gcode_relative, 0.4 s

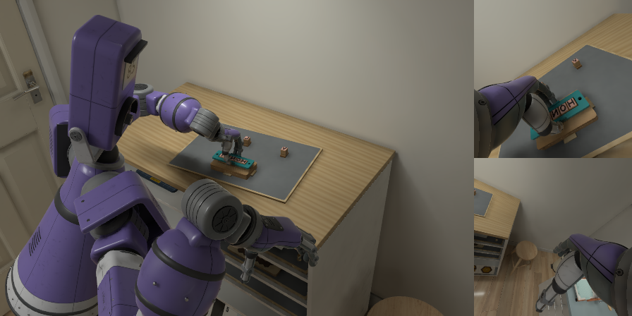R 292 -451 329, 0 0 -100, 100 0 0, 96, tips 15 -12 123, 21 106 124, 4 106 125, -13 107 122. L 489 215 56, 1 0 -100, -82 -57 -1, 39, tips 15 -20 124, 24 -74 125, 7 -74 125, -10 -43 56. Base. Camera 52 -919 961, 30 74 -60, 90 -42 -7

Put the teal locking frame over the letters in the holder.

T2 G91 G1 X-0.2 Y0.1 Z-10.0 A0.0 B0.0 C0.0 S23.8
